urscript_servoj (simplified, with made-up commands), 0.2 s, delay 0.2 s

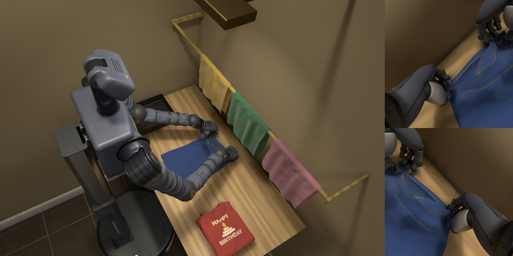R joints 25 8 -34 59 9 -37 17, 604 -99 812, 6 1 -100, 97 25 6, 5, tips 16 42 120, 21 60 124, 4 63 124, -12 62 122, -28 64 110. L joints 23 4 -33 59 0 -39 25, 599 77 813, 6 -2 -100, -98 17 -6, 11, tips 16 -41 120, 21 -65 124, 4 -68 124, -12 -67 122, -28 -69 109. Torso joints 881. Base. Camera -52 -693 2248, 33 49 -81, 86 -50 4
right: servoj([0.4297, 0.1412, -0.5996, 1.0291, 0.1608, -0.6454, 0.2925])
right: rq_move(242)
right: set_thumb([0.016, 0.042, 0.120])
right: set_index([0.021, 0.060, 0.124])
right: set_middle([0.004, 0.063, 0.124])
right: set_ring([-0.012, 0.062, 0.122])
right: set_little([-0.028, 0.064, 0.110])
left: servoj([0.4055, 0.0735, -0.5713, 1.0356, -0.0009, -0.6836, 0.4362])
left: rq_move(226)
left: set_thumb([0.016, -0.041, 0.120])
left: set_index([0.021, -0.065, 0.124])
left: set_middle([0.004, -0.068, 0.124])
left: set_ring([-0.012, -0.067, 0.122])
left: set_little([-0.028, -0.069, 0.109])
set_torso([0.881])
set_base([0.000, 0.000, 0.0000])

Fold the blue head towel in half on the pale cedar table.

right: servoj([0.4235, 0.1434, -0.5995, 1.0190, 0.1612, -0.6254, 0.2907])
right: rq_move(255)
right: set_thumb([0.016, 0.045, 0.119])
right: set_index([0.021, 0.056, 0.123])
right: set_middle([0.004, 0.059, 0.124])
right: set_ring([-0.012, 0.059, 0.122])
right: set_little([-0.028, 0.061, 0.110])
left: servoj([0.4042, 0.0710, -0.5711, 1.0157, -0.0056, -0.6630, 0.4389])
left: rq_move(255)
left: set_thumb([0.016, -0.045, 0.120])
left: set_index([0.020, -0.059, 0.123])
left: set_middle([0.004, -0.063, 0.124])
left: set_ring([-0.012, -0.063, 0.122])
left: set_little([-0.028, -0.065, 0.109])
